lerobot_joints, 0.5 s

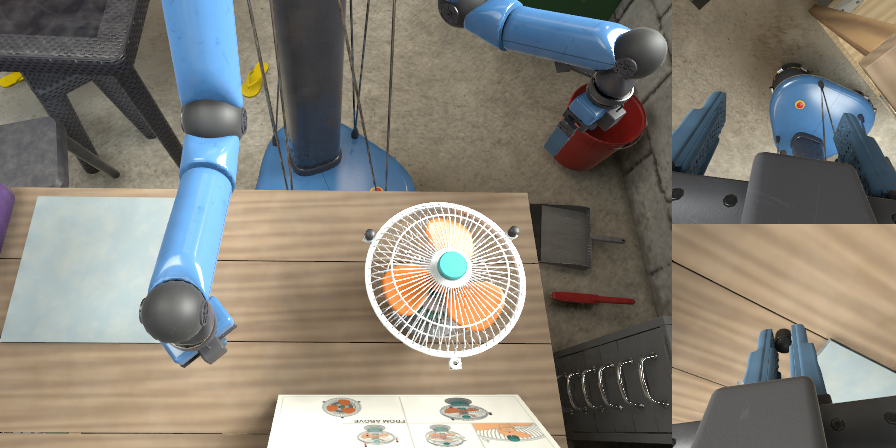R joints 23 20 87 0 -107 -41, 519 -402 99, 0 -1 -100, 32 -95 1, 14. L joints 25 0 115 0 -114 -11, 388 360 102, 0 0 -100, 23 -97 0, 94. Torso joints 778. Base. Camera 709 -275 918, -35 15 -92, 37 93 2
{"right_j1.pos": 22.8, "right_j2.pos": 20.4, "right_j3.pos": 86.7, "right_j4.pos": -0.4, "right_j5.pos": -106.8, "right_j6.pos": -41.4, "right_grip.pos": 15, "left_j1.pos": 25.1, "left_j2.pos": -0.4, "left_j3.pos": 114.6, "left_j4.pos": -0.1, "left_j5.pos": -114.2, "left_j6.pos": -11.5, "left_grip.pos": 100, "t1.pos": 777.7, "forward.pos": 0.0, "left.pos": 0.0, "turn_left.pos": 0.0}

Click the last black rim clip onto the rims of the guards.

{"right_j1.pos": 9.5, "right_j2.pos": 26.6, "right_j3.pos": 83.9, "right_j4.pos": -0.2, "right_j5.pos": -110.5, "right_j6.pos": -80.0, "right_grip.pos": 0, "left_j1.pos": 25.1, "left_j2.pos": -0.3, "left_j3.pos": 114.5, "left_j4.pos": 0.0, "left_j5.pos": -114.2, "left_j6.pos": -11.5, "left_grip.pos": 100, "t1.pos": 777.7, "forward.pos": 0.1, "left.pos": 0.1, "turn_left.pos": 0.0}
